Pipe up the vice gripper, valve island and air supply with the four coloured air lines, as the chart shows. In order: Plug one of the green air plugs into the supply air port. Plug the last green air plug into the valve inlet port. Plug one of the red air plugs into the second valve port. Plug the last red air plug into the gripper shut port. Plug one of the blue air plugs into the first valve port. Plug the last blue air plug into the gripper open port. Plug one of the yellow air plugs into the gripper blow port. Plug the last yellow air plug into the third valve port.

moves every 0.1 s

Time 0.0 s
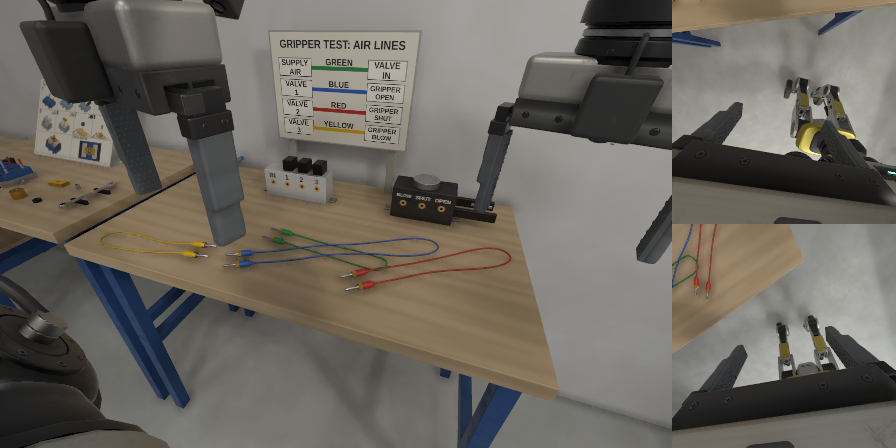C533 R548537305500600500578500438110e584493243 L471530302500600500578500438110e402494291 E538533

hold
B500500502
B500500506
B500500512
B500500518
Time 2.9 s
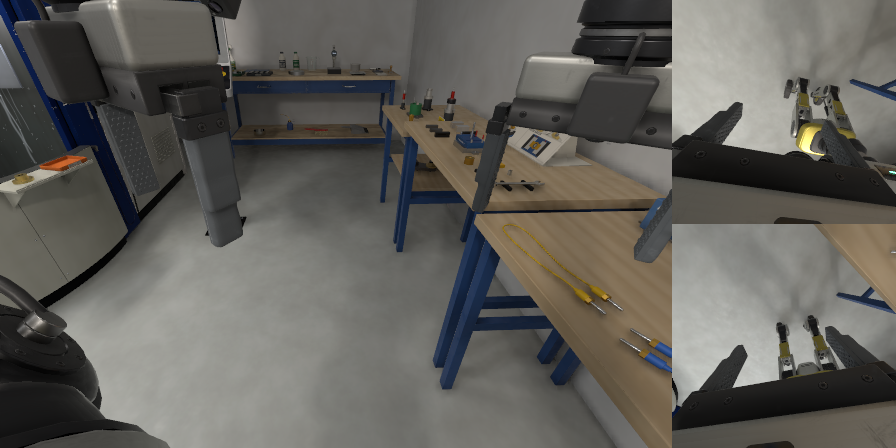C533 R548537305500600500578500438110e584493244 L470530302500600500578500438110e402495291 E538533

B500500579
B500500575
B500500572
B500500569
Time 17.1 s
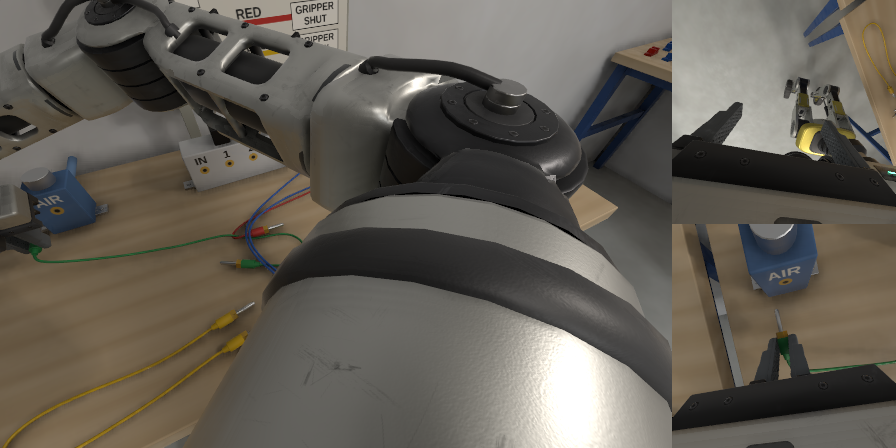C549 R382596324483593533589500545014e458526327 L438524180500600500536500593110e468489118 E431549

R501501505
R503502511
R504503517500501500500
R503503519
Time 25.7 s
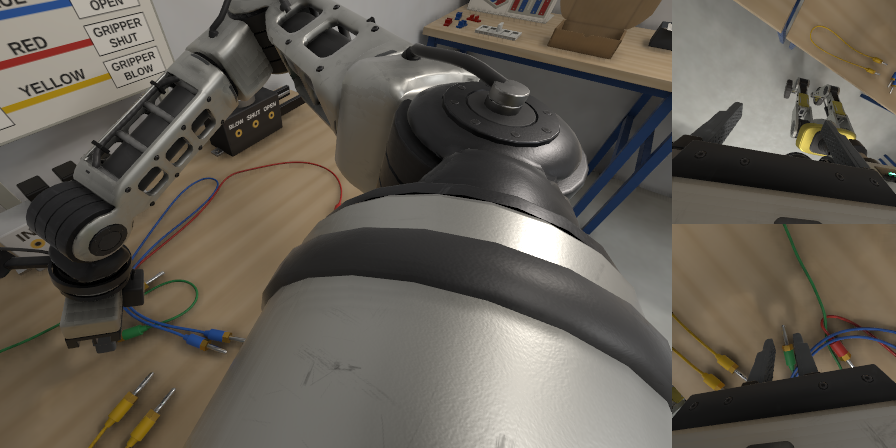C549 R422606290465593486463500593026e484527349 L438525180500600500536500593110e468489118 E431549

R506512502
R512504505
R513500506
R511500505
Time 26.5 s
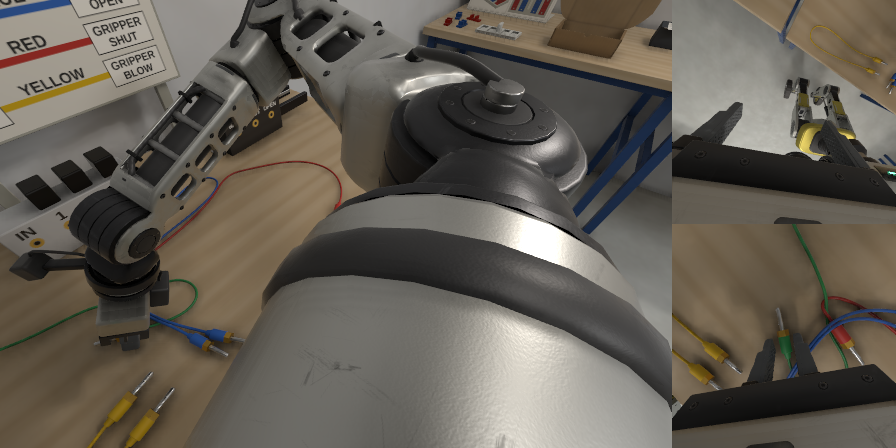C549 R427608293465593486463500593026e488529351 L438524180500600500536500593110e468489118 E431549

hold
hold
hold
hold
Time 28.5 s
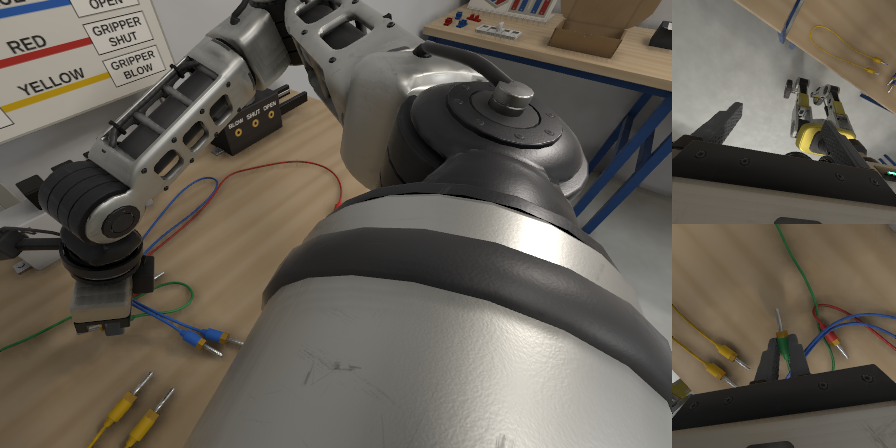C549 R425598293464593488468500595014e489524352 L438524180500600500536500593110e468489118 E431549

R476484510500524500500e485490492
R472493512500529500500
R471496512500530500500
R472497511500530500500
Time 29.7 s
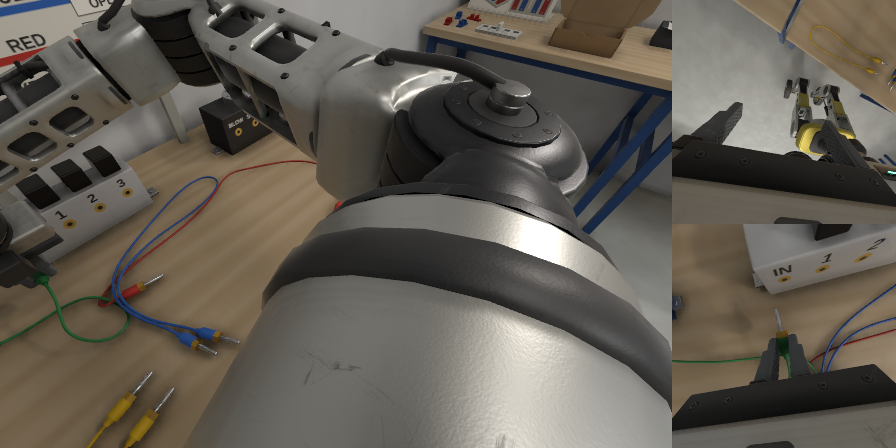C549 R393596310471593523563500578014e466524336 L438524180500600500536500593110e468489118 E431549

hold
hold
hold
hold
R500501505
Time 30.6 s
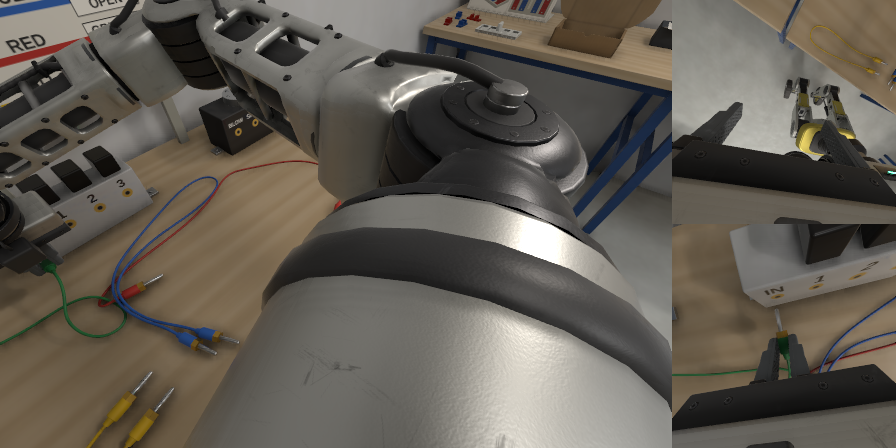C549 R391597316471593523563500578014e467526337 L438524180500600500536500593110e468489118 E431549

R492500510
R493500506
R494501504
R496500504501500501500
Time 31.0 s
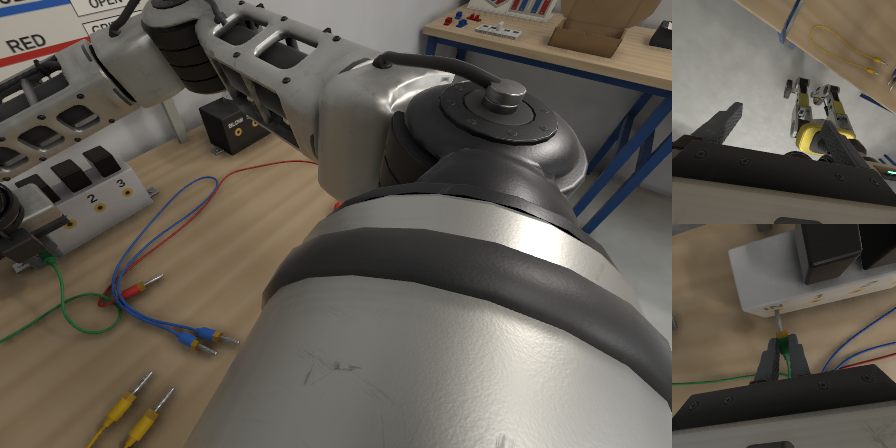C549 R388597319472593523563500578014e466527337 L438524180500600500536500593110e468489118 E431549

R497499502
hold
hold
R496499503
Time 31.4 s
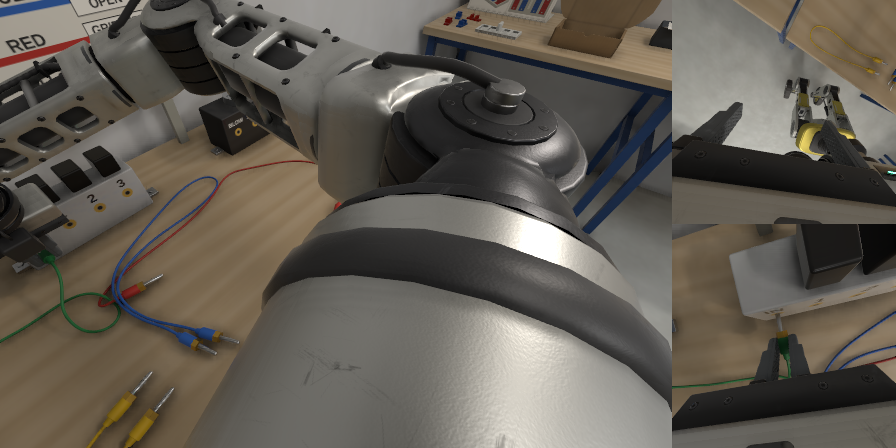C549 R388597319471593523563500578014e466527337 L438524180500600500536500593110e468489118 E431549

R491499507
R489500509
R488500510501500501500
R489500510
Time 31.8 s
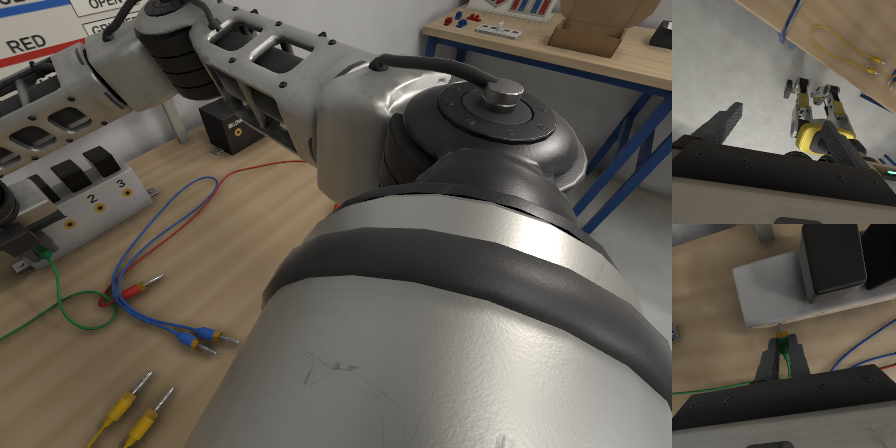C549 R385597322472593523563500578014e465528335 L438524180500600500536500593110e468489118 E431549

R487501511501500502500
hold
hold
R498500502e501497501
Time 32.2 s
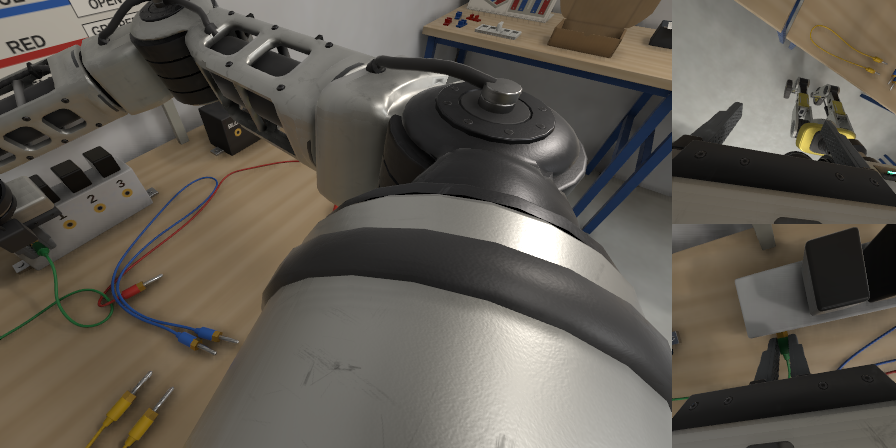C549 R383597323471593523563500578014e464528335 L438524180500600500536500593110e468489118 E431549

R502500499500500501500e502495502
hold
hold
hold
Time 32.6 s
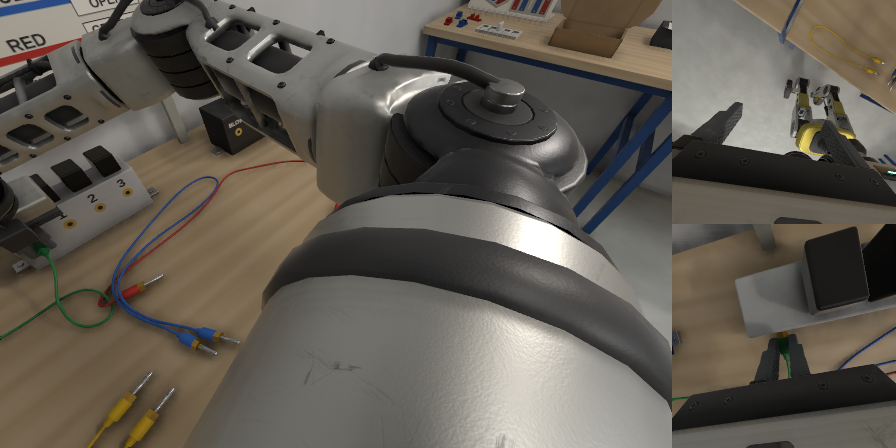C549 R383597323471593523563500578014e465527335 L438524180500600500536500593110e468489118 E431549

hold
R502500499500500500512
hold
hold
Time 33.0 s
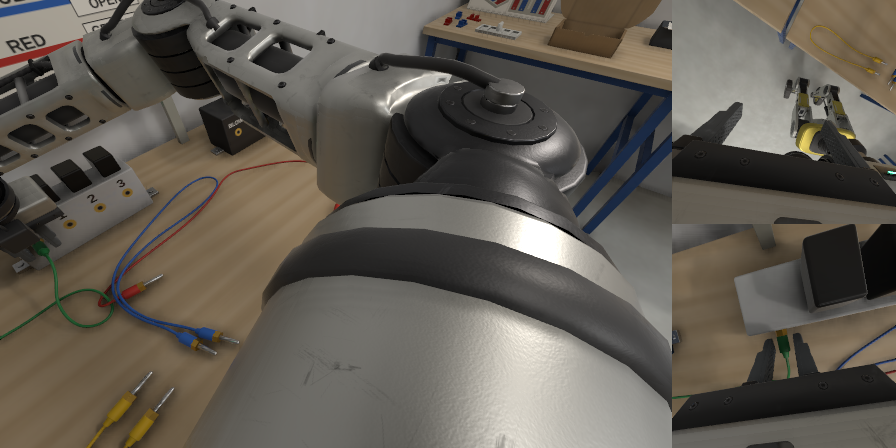C549 R384597323470593523562501578026e465527335 L438524180500600500536500593110e468489118 E431549

hold
R500499499
R502495498
R506489495
R514481489500501500500
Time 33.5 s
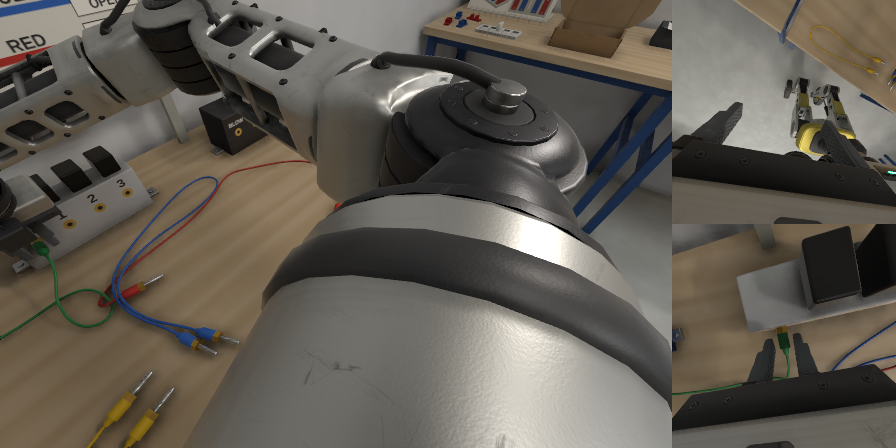C549 R385595322470593523563501578026e466526336 L438524180500600500536500593110e468489118 E431549

R520477481500504500500
R518481477500513499500
R513490474500523499500
R507496474500528499500e479494477
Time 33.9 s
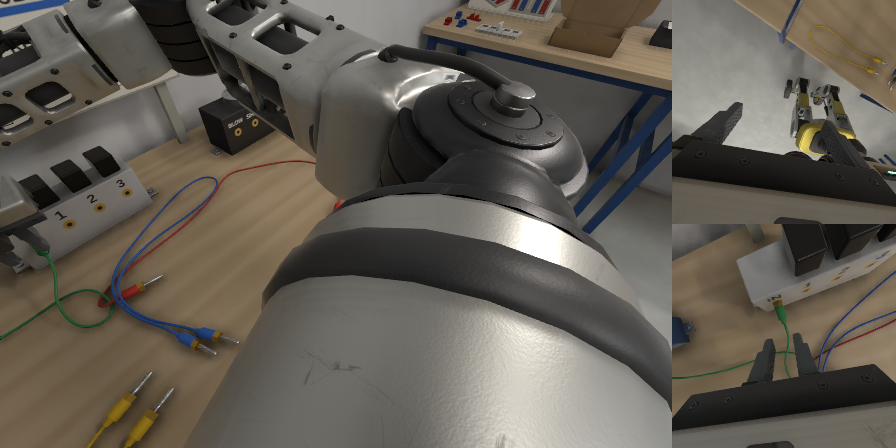C549 R392587313475593528576500565026e465521335 L438524180500600500536500593110e468489118 E431549

R505498476500530500500
R504498477500530500500
R505499476500529500500
R504499476500529500500
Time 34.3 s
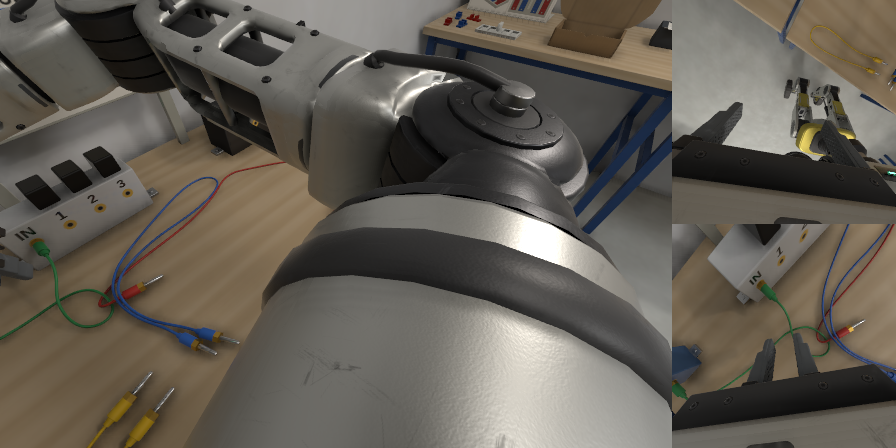C549 R394587303490593536596500527026e457521324 L438524180500600500536500593110e468489118 E431549

R504499477500529500500
R504499479500526500500e487500476
R504499481500522500500e489501479
R502499487500516500500e493501485
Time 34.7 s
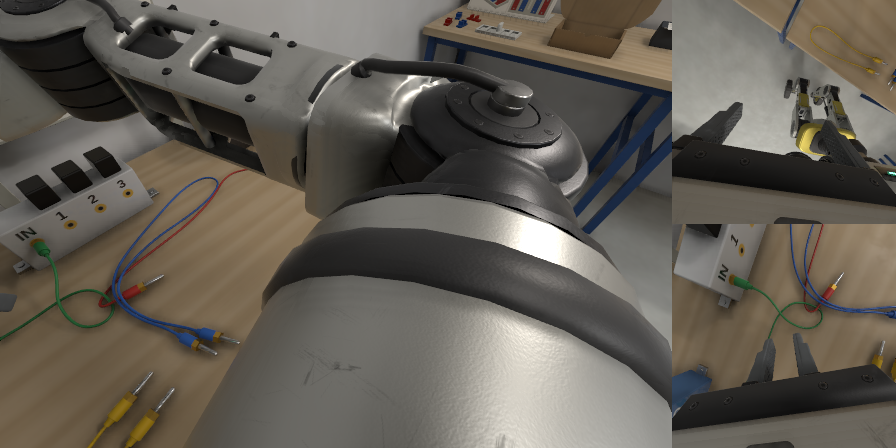C549 R395586293504593537599500489026e451522314 L438524180500600500536500593110e468489118 E431549

R501500492500510500500e496502491
R501500497500505500500
hold
R500500500
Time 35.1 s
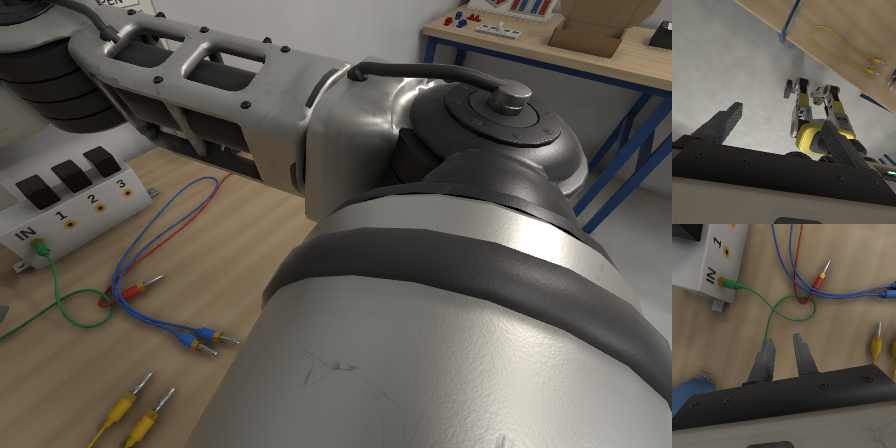C549 R396586291508593537598500479026e450523312 L438524180500600500536500593110e468489118 E431549

hold
B500500499
B500500490
B500500474
B500500456
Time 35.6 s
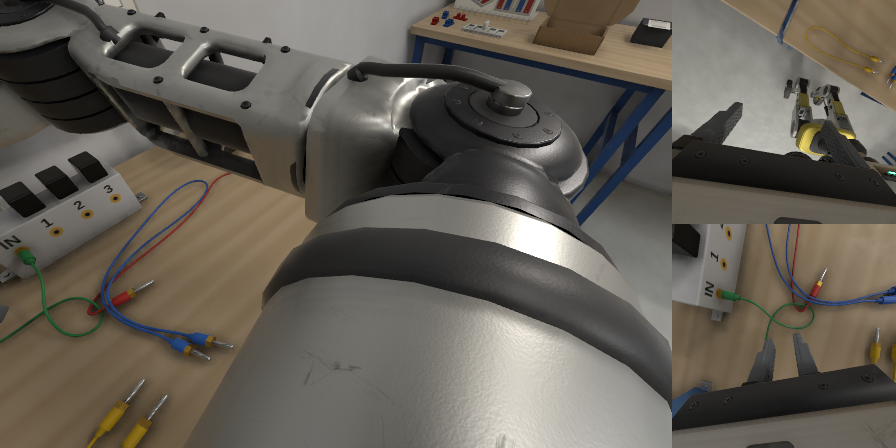C549 R396586291508593537598500480026e448523311 L438524180500600500536500593110e470489117 E431549

R501500502 B500500443
L500500501 B500500436
L500500501 B500500436
B500500442
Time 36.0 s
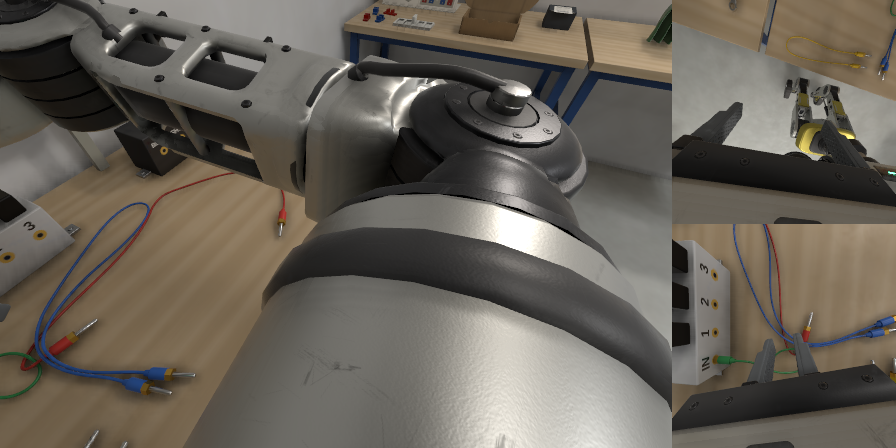C549 R396586292508593537598500480026e448523311 L438524180500600500536500593110e471488117 E431549

B500500455
B500500472
R500500499 L500500499
R499500498
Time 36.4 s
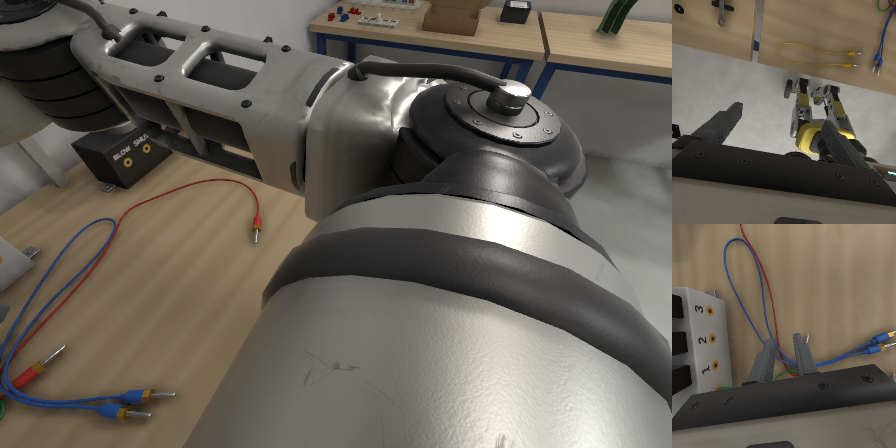C549 R396586291508593536598500480026e450523312 L438524180500600500536500593110e468488118 E431549

L500500499
hold
hold
E504501
E522502
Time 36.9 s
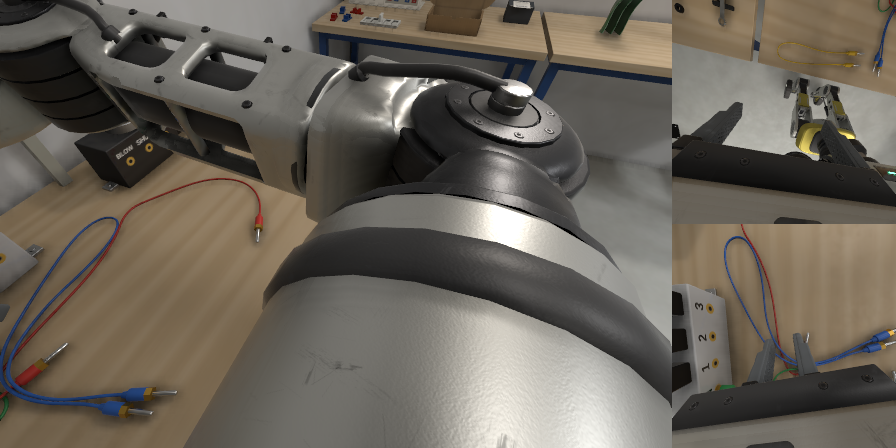C549 R396586292508593537598500479026e451523312 L438524181500600500537500593110e467489118 E432549

E553503
E587505
E615507
E629508
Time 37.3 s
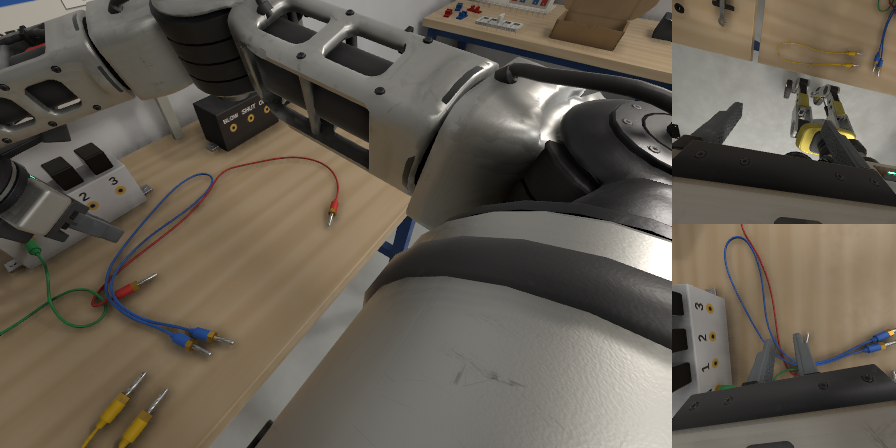C550 R425586325520593531584500445026e483522325 L424524207500600500568500573110e429488137 E453550

E627508
E608506
E576504
hold
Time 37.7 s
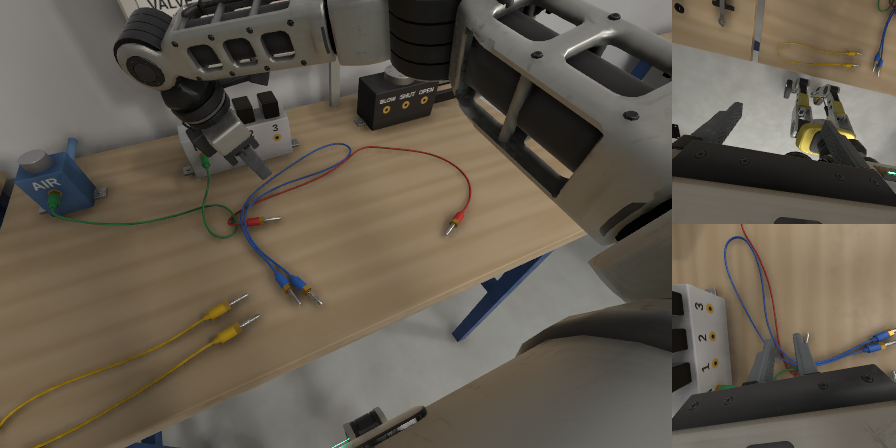C551 R473585349532593520552500415026e525522324 L421523242500600500593500537110e396488177 E478551

hold
hold
hold
hold
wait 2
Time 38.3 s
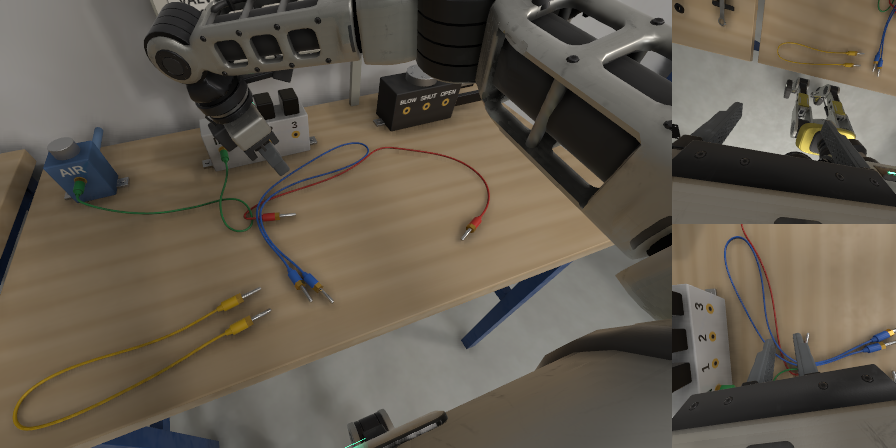C552 R477585350533593518549500413026e528522323 L422523245500600500594500534110e394488181 E480552

R498502497500503500500
R497505494500506500500
R494509488500511500500
R491512484500516500500
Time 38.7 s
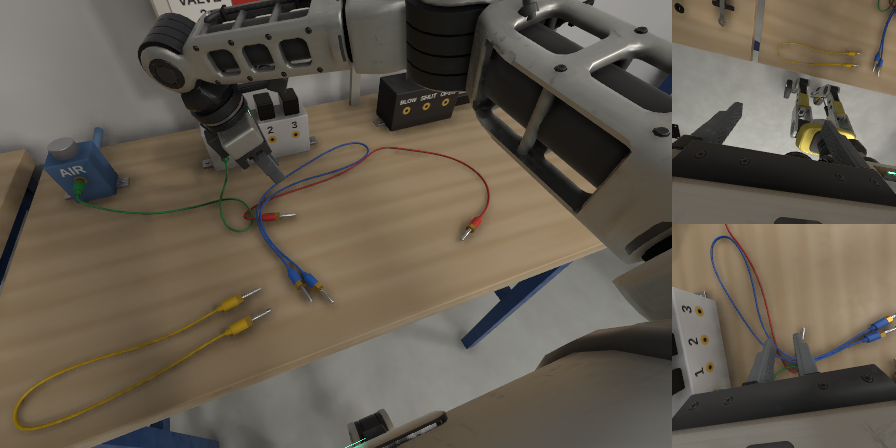C552 R475588346535593514538500408026e526524322 L422523245500600500594500534110e394488181 E480552

R489514481500518500500
R490514481500517500500
R492510486500513500500
R495506491500509500500
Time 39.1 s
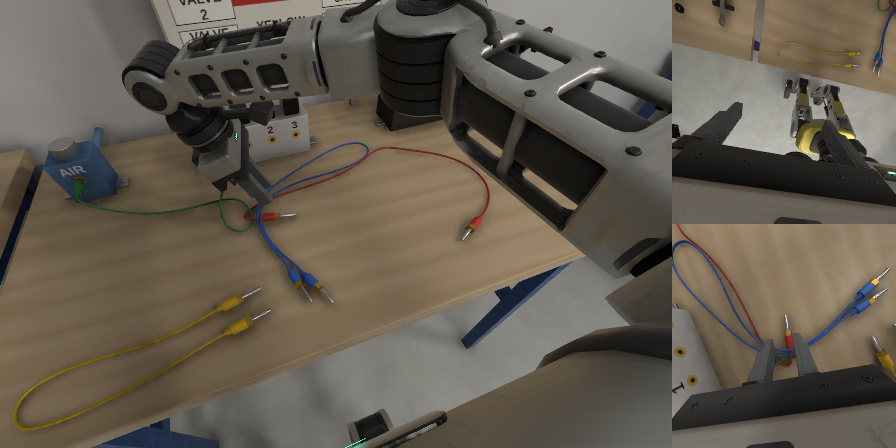C552 R471593340537593506517500401026e520528320 L422523245500600500594500534110e394488181 E480552

R498503496
hold
hold
hold
R504503500500501500500
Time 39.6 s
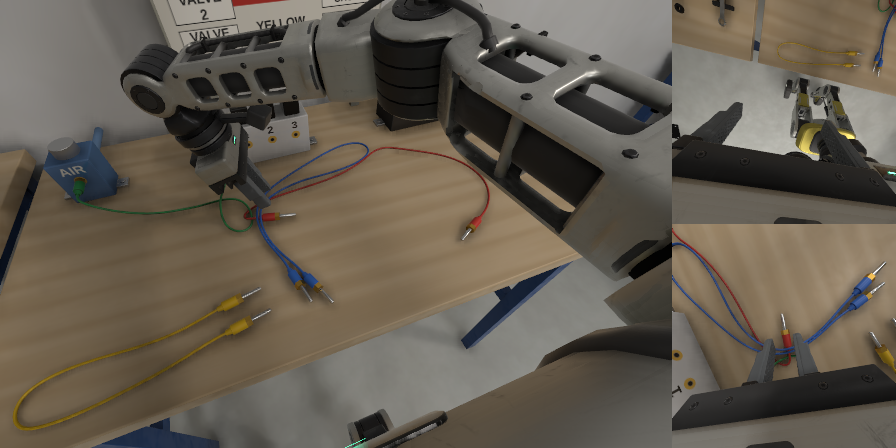C552 R471594339537593506515500401026e520529320 L422523245500600500594500534110e394488181 E480552

R508508500
R510518501500502500500
R509525501500502500500
R506525500e503509500
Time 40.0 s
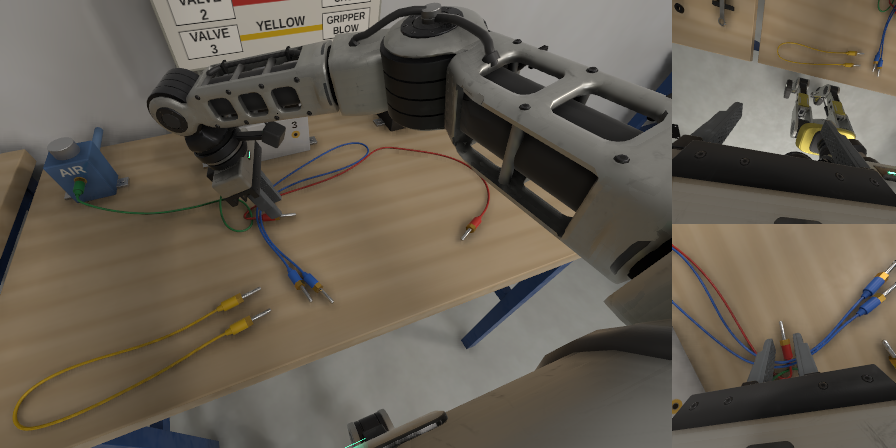C552 R475602339537593505512500401026e523533321 L422523245500600500594500534110e394488181 E480552

R501521500
R496515500
R493509499
R491503499
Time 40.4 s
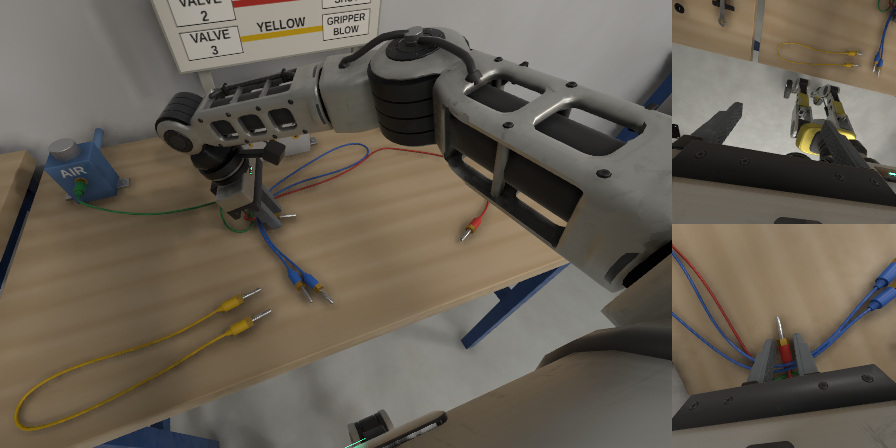C552 R473608339537593505512500401026e520536319 L422524245500600500594500534110e394488181 E480552

R491501498
hold
R497500499
hold
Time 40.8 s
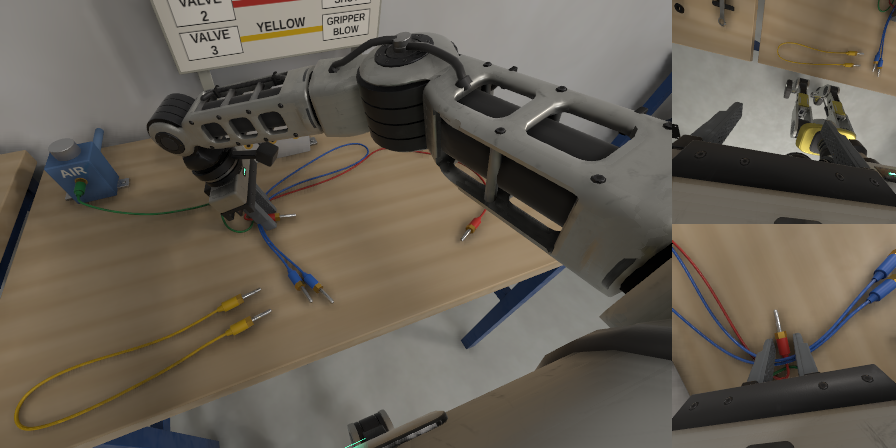C552 R471608338537593505512500401026e518537318 L422524245500600500594500534110e394488181 E480552

hold
hold
R500500501500501500490
R500500501500501500490
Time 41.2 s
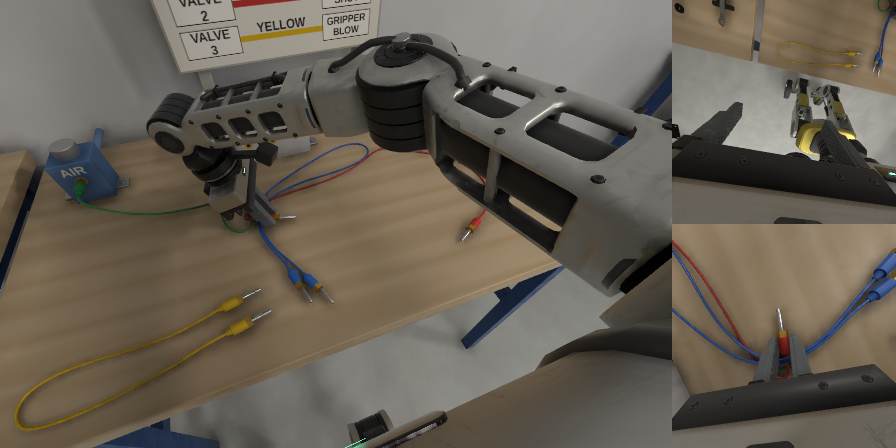C552 R471608339537593504512500401016e518537318 L422524245500600500594500534110e394488181 E480552

R500500500500500500484
hold
hold
hold
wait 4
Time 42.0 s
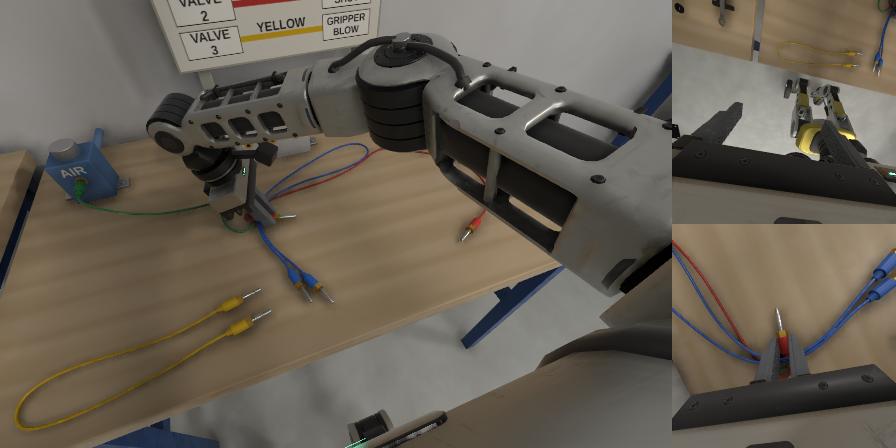C552 R471608338537593505512500401014e518537318 L422524245500600500594500534110e394488181 E480552

R500494500
R500485500500499500500
R500471502500496500500
R501463503500492500500
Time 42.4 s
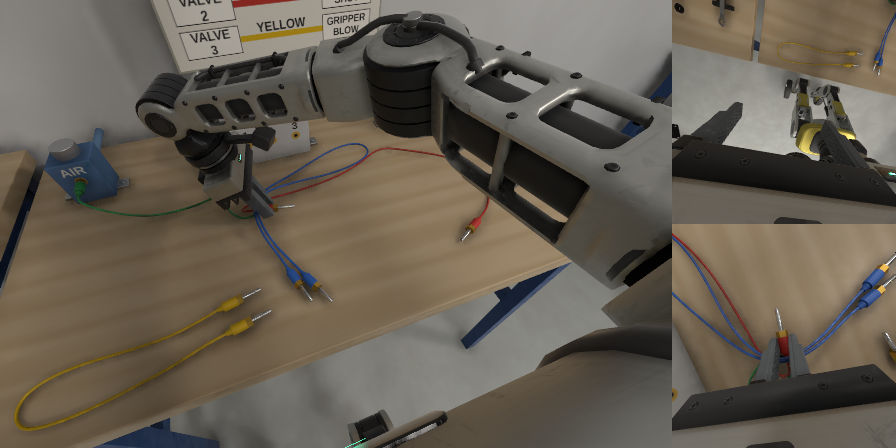C552 R471599339537593506516500401014e519533319 L422524245500600500594500534110e394488181 E480552

R502472507500483500500
R502487509500474500500e510485505 Le500501500
R502496511500470500500
R501497511500470500500
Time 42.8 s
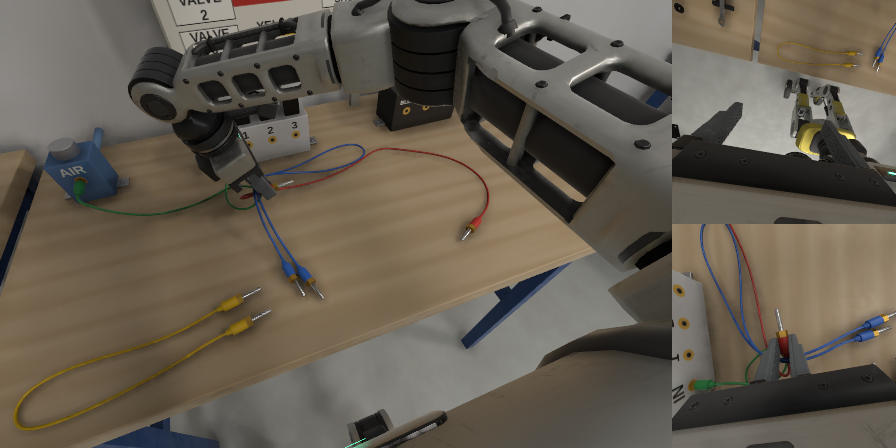C552 R472593343532593519551500414014e523526321 L422523245500600500594500534110e394488181 E480552

R501498511499470500500
R501499511500469500500
R501499511500469500500e517491505
R501498510500470500500
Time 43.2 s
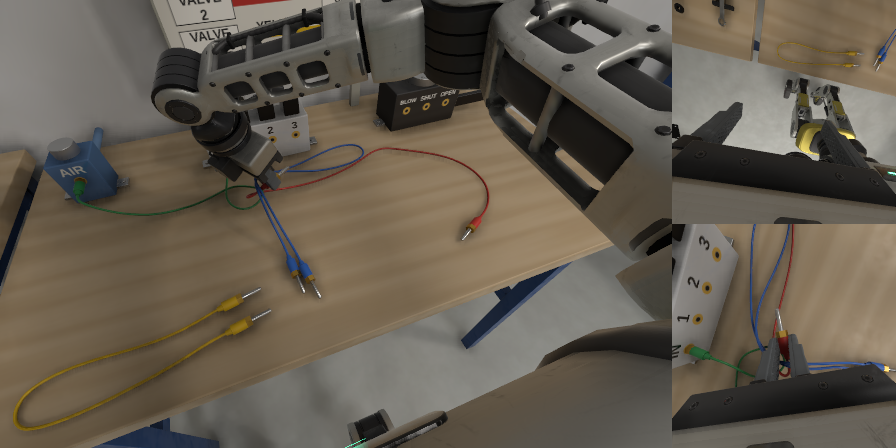C552 R472592347521593531584500445014e530524323 L422523245500600500594500534110e394488181 E480552

R501498510500470500500
R500498510500470500500
R500499509500470500500
R500498509500470500500
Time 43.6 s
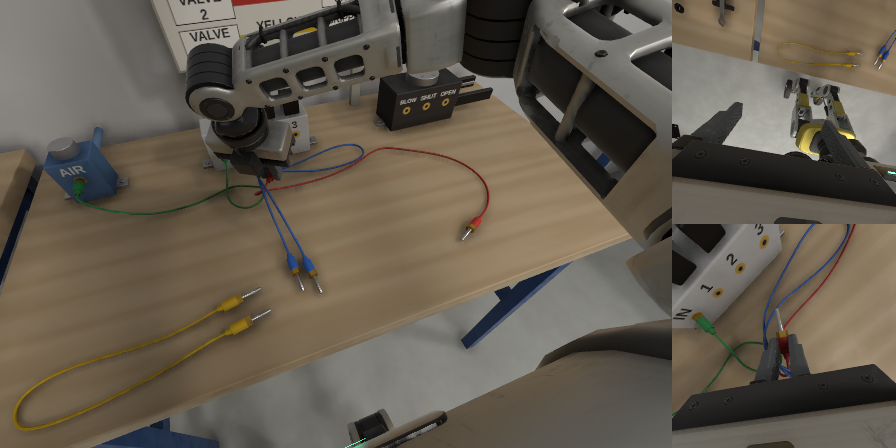C552 R473592351505593537599500487014e538522325 L422523245500600500594500534110e394488181 E480552

R500498509500470500500e520497503
R499499510500470500500e519497502
R497504515500474500500e512503502
R495509522500479500500e506507501
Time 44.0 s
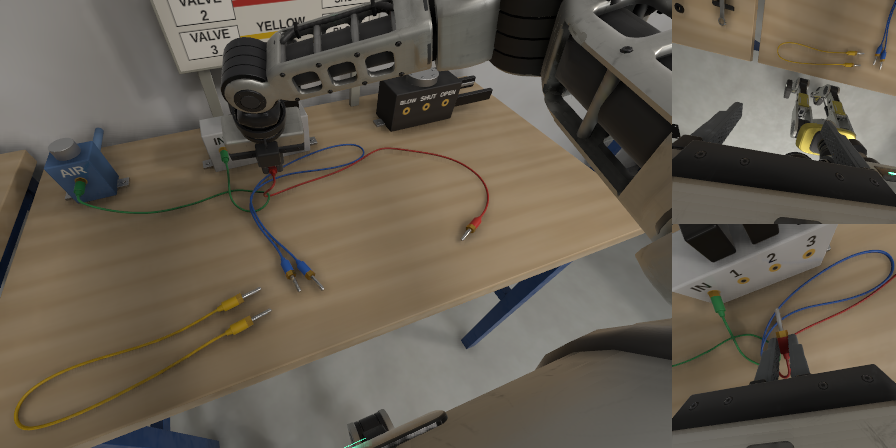C552 R472593357490593536596500527014e546522326 L422524245500600500594500534110e394488181 E480552

R494510521500488500500
R495508515500495500500
R496503508
hold
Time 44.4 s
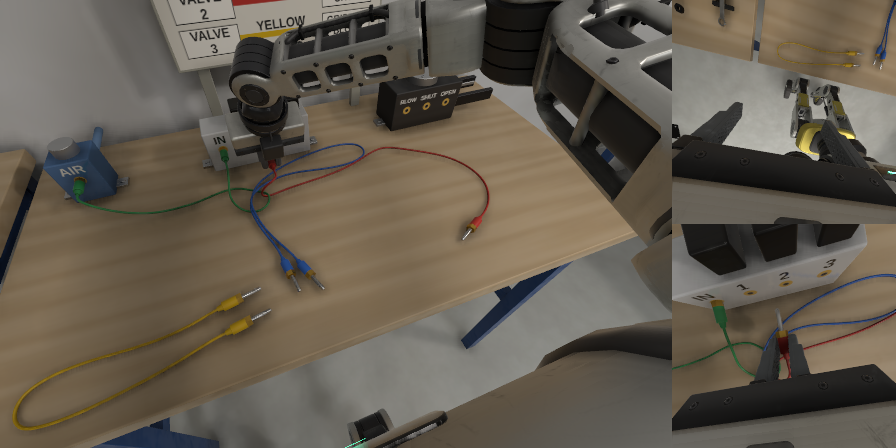C552 R470595363487593535594500534014e544524327 L422523245500600500594500534110e394488181 E480552

hold
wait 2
R503501504
R506503510
R507504515
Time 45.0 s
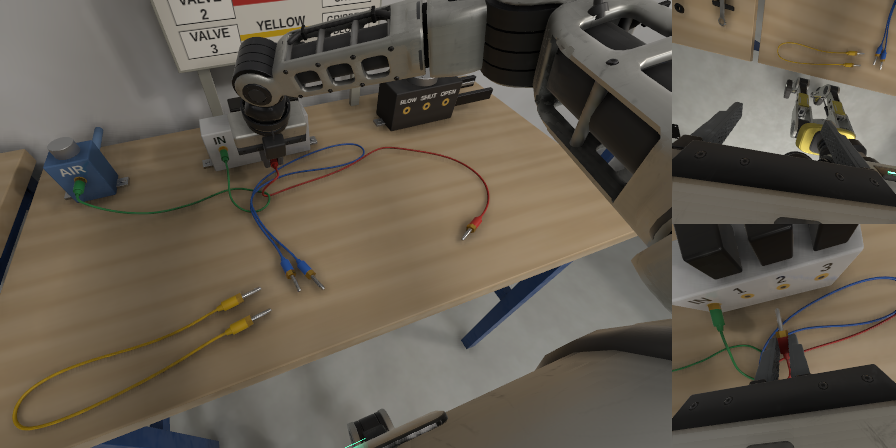C552 R471595365487593535594500534014e545525327 L422523245500600500594500534110e394488181 E480552

R505503518
R501501517
R498500513
R497500509
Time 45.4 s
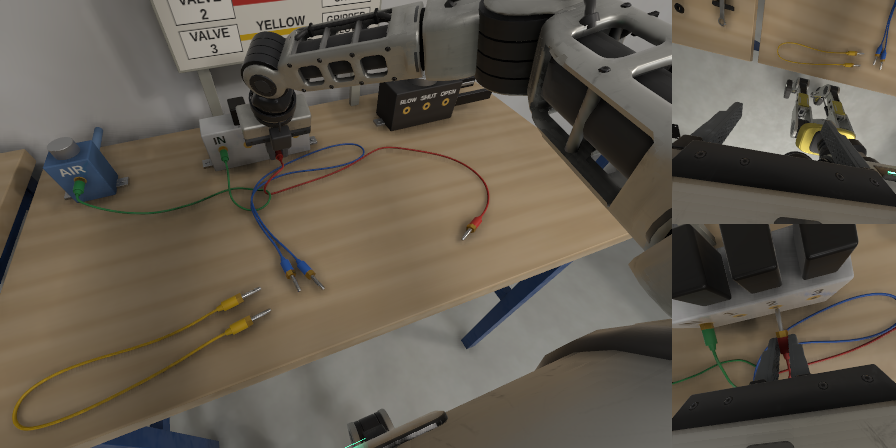C552 R472596371487593535594500534014e544527326 L422523245500600500594500534110e394488181 E480552

R497500507
R499500505
hold
hold
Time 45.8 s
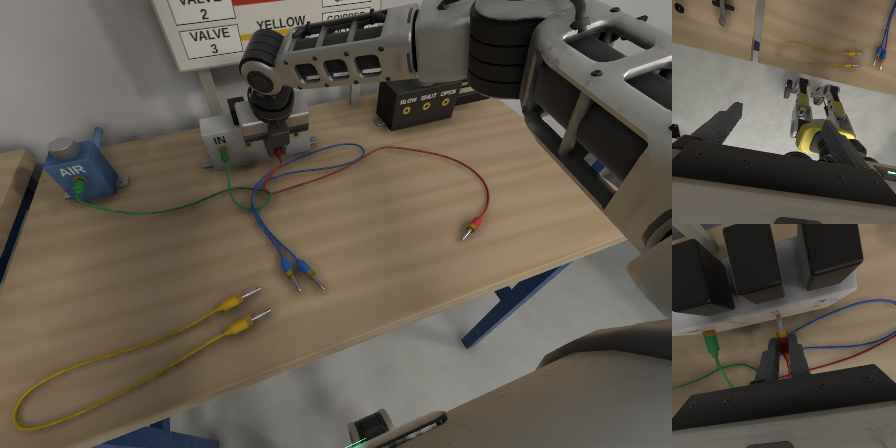C552 R471596373487593535594500534014e543528326 L422523245500600500594500534110e394488181 E480552

R499500505
R497500510501500500500
R496500513
R496500515
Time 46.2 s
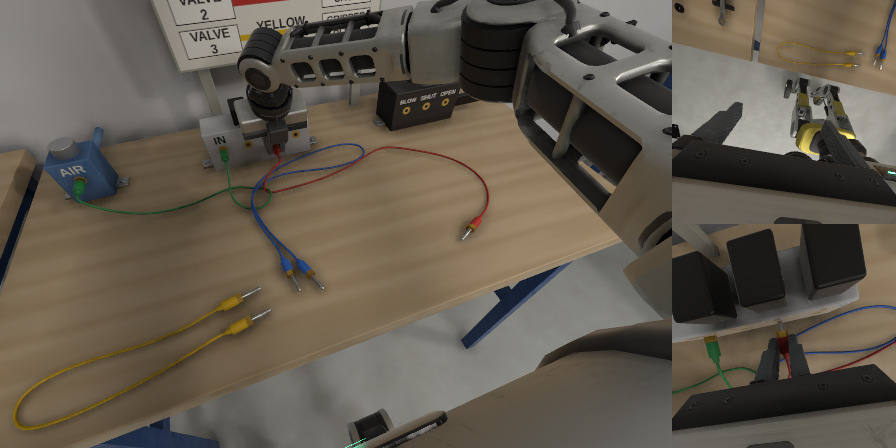C551 R470596376487593535594500535014e540529326 L422523245500600500594500534110e394488181 E480552

R496500515
R495501516502501501500
R497501512
R498501508
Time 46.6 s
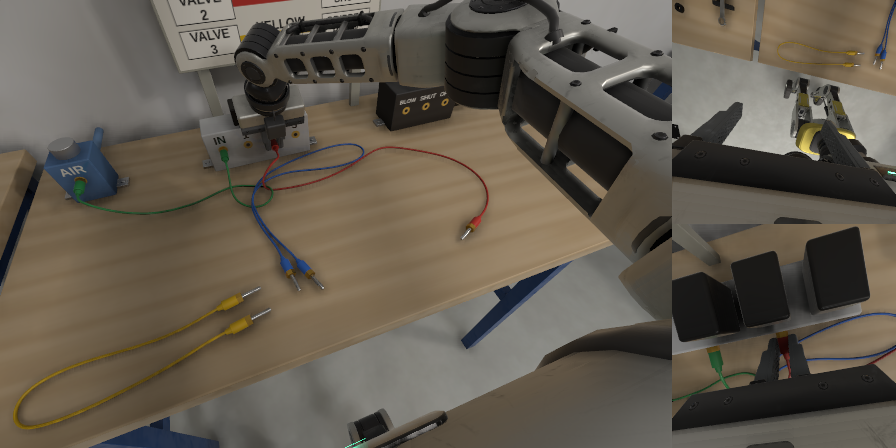C551 R469596379487593535594500534014e537530326 L422523245500600500594500534110e394488182 E480552

R500500504
R501500500501500500500
R502500499
hold
